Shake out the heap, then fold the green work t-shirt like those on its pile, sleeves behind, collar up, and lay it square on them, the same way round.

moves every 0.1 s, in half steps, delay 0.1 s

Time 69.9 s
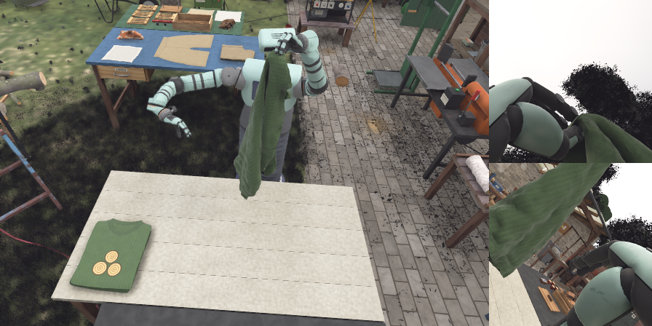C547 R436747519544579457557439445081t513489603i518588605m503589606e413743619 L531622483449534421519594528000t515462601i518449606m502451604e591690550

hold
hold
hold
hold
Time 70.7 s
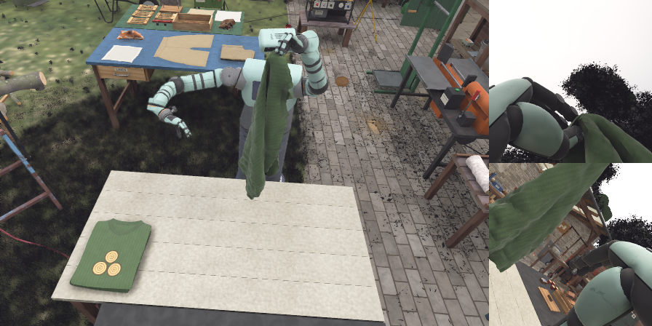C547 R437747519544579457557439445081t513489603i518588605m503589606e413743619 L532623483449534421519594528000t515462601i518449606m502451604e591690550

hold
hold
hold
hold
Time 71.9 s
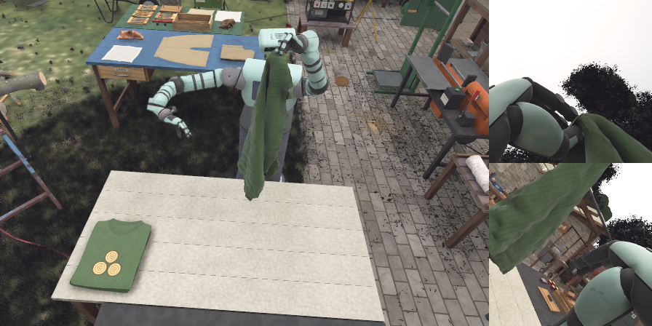C547 R437747519544579457557439445081t513489603i518588605m503589606e413743619 L532623483449534421519594528000t515462601i518449606m502451604e591690550

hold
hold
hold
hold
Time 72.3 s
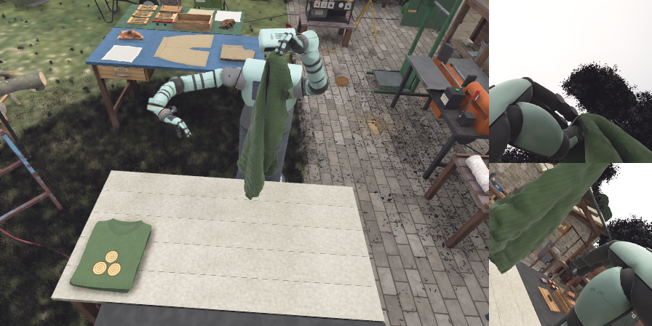C547 R437747519544579457557439445081t513489603i518588605m503589606e413743619 L532623483449534421519594528000t515462601i518449606m502451604e591690550

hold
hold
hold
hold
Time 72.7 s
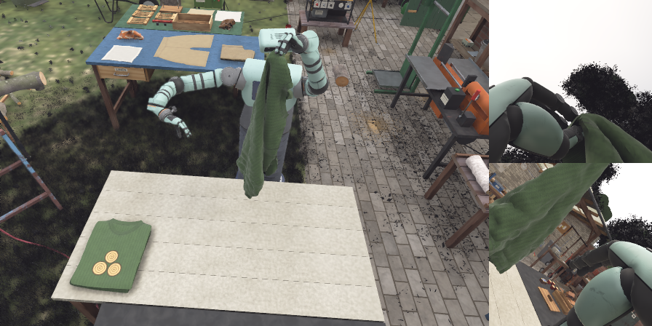C547 R437747519544579457557439445081t513489603i518588605m503589606e413743619 L532623483449534421519594528000t515462601i518449606m502451604e591690550

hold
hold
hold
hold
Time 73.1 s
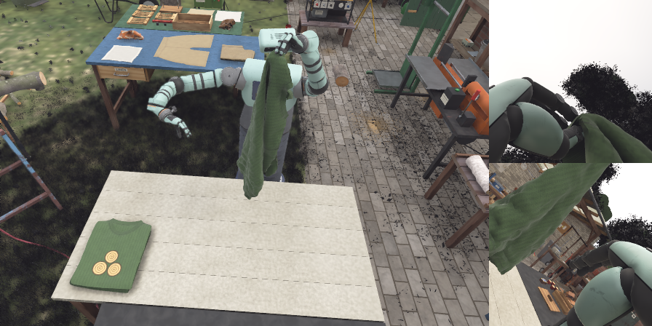C547 R437747519544579457557439445081t513489603i518588605m503589606e413743619 L532623483449534421519594528000t515462601i518449606m502451604e591690550

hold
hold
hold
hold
B503500502
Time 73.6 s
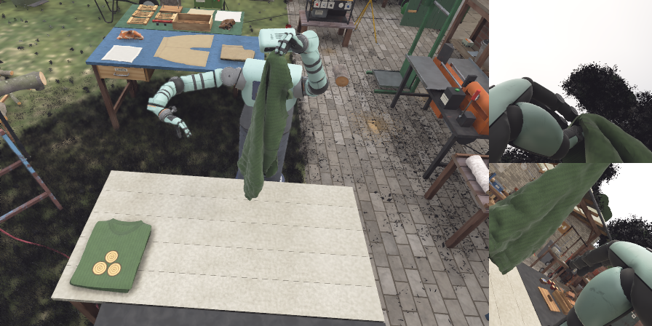C547 R437747519544579457557439445081t513489603i518588605m503589606e413743619 L532623483449534421519594528000t515462601i518449606m502451604e591690550

B513499508
B527498517
B539498525
B547498530
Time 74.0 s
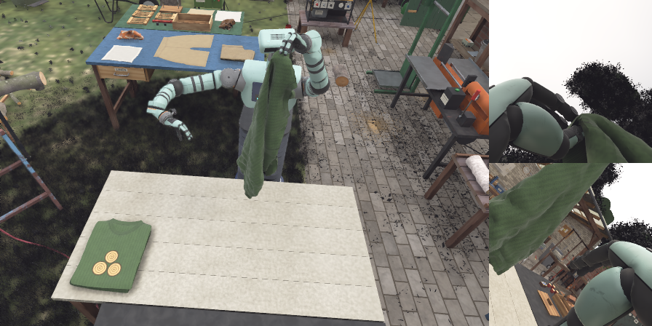C547 R439746510546579458559438448081t513489603i518588605m503589606e412743609 L536621478452533419518594528000t515462601i518449606m502451604e591690545

B548498531
B543498527
B532499521
B517499512
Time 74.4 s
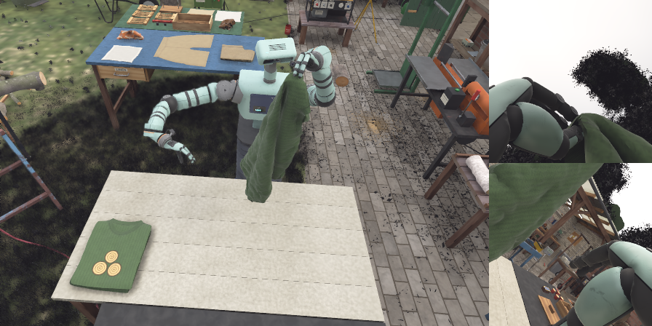C547 R445749479549579464563439452081t513489603i518588605m503589606e411743577 L543624452459535416515594531000t515462601i518449606m502451604e595690530

hold
hold
hold
hold
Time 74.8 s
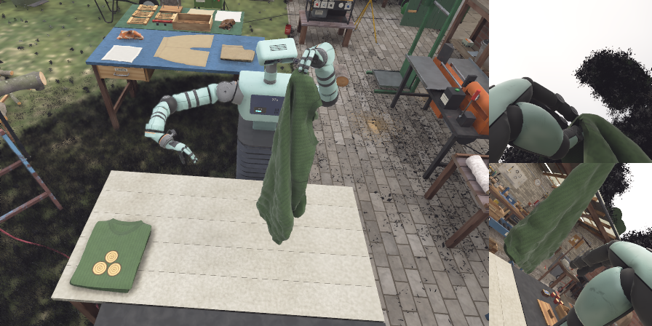C547 R448746477549579463564438454081t513489603i518588605m503589606e410742572 L547621455460533414515594530000t515462601i518449606m502451604e597690527

hold
hold
hold
hold
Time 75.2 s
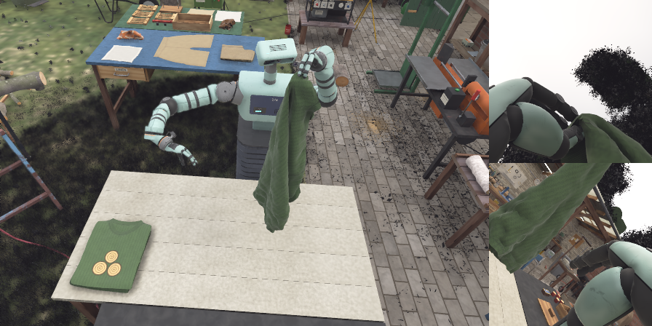C547 R447748474550579464564439454081t513489603i518588605m503589606e411743570 L546623450460534415515594531000t515462601i518449606m502451604e596690527

hold
hold
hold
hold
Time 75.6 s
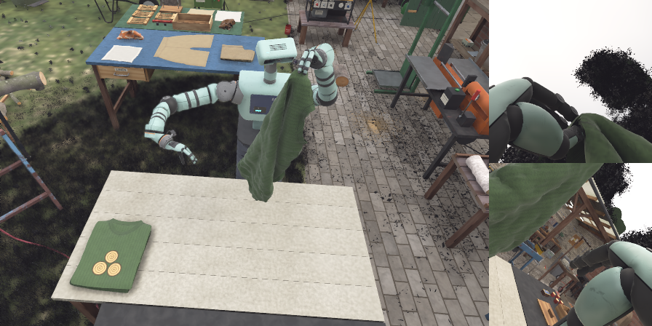C547 R447747476550579464564439454081t513489603i518588605m503589606e411743571 L546622453460534415515594530000t515462601i518449606m502451604e596690527

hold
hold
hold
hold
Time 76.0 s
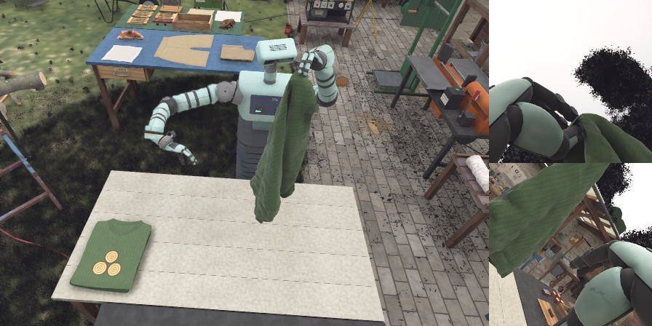C547 R447748475550579464564439454081t513489603i518588605m503589606e411743571 L546623452460534415515594531000t515462601i518449606m502451604e596690527

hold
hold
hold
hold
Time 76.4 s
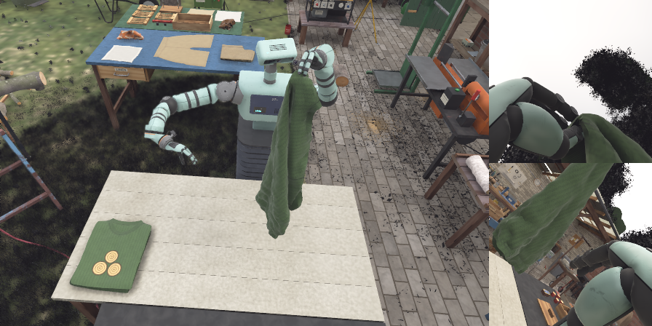C547 R447747476550579464564439454081t513489603i518588605m503589606e411743571 L546622452460534415515594531000t515462601i518449606m502451604e596690527

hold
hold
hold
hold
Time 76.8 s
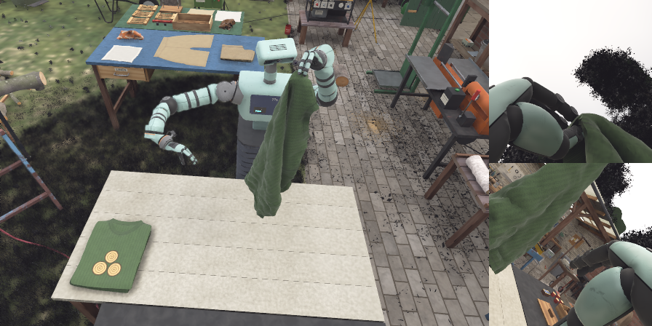C547 R447747475550579464564439454081t513489603i518588605m503589606e411743571 L546623452460534415515594531000t515462601i518449606m502451604e596690527

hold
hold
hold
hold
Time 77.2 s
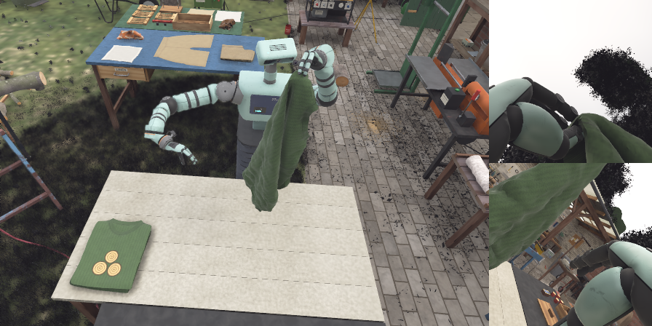C547 R447747475550579464564439454081t513489603i518588605m503589606e411743571 L546623452460534415515594531000t515462601i518449606m502451604e596690527

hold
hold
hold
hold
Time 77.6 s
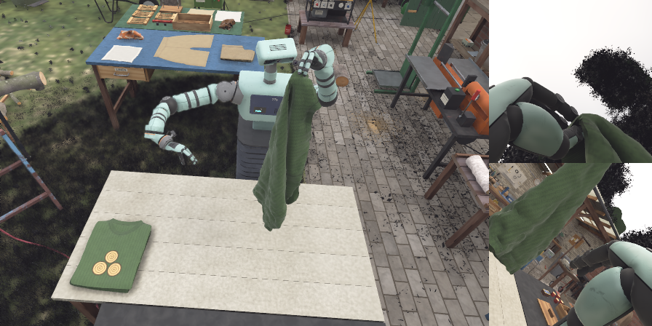C547 R447747475550579464564439454081t513489603i518588605m503589606e411743571 L546623452460534415515594531000t515462601i518449606m502451604e596690527

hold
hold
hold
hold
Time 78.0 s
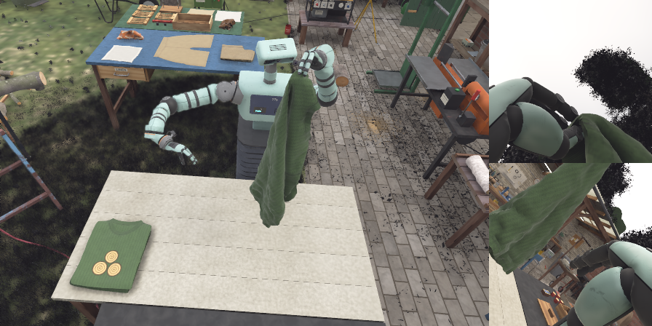C547 R447747475550579464564439454081t513489603i518588605m503589606e411743571 L546623452460534415515594531000t515462601i518449606m502451604e596690527

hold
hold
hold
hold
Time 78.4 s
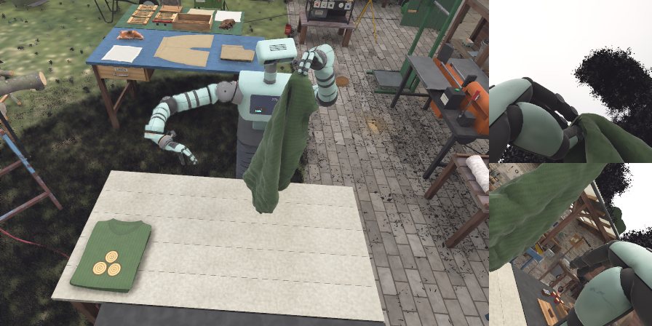C547 R447747475550579464564439454081t513489603i518588605m503589606e411743571 L546622452460534415515594531000t515462601i518449606m502451604e596690527

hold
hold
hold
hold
